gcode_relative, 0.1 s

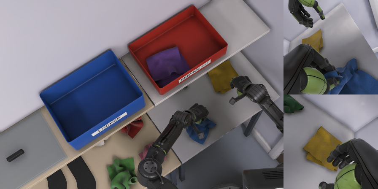R 498 -315 116, 0 0 -100, 98 -19 0, 43, tips 15 18 124, 21 76 126, 4 75 126, -12 76 121, -28 78 109. L 482 -89 112, 0 0 -100, -12 99 0, 0, tips 17 -38 125, 22 -53 126, 4 -50 126, -13 -47 121, -28 -49 110. Base. Camera 51 321 1932, 36 -13 -92, -55 -83 -10

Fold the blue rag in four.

T1 G91 G1 X0.0 Y0.0 Z0.0 A0.0 B0.0 C0.0 S42.7
T2 G91 G1 X8.5 Y6.3 Z2.9 A0.1 B0.1 C0.8 S0.0
